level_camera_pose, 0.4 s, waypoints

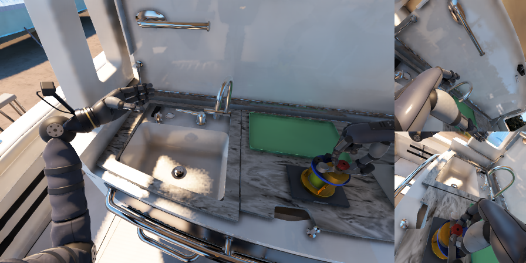R 379 384 261, -6 99 -12, -89 0 46, 11, tips 16 28 124, 16 63 126, 7 45 63, -10 43 56, -22 41 51. L -145 286 410, 100 -7 2, 1 -7 -100, 96, tips 15 12 123, 21 -106 124, 4 -106 125, -13 -107 122, -28 -104 102. Base. Camera 542, 0 72 70, 100 0 0
R595596315494599488411500546011t500500500i500500500m500500500r500500500l500500500 L464571353600493502501493400096t500500500i500500500m500500500r500500500l500500500 B500500500

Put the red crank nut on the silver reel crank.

R595597315494599488411500546000t501512497i502488496m500499501
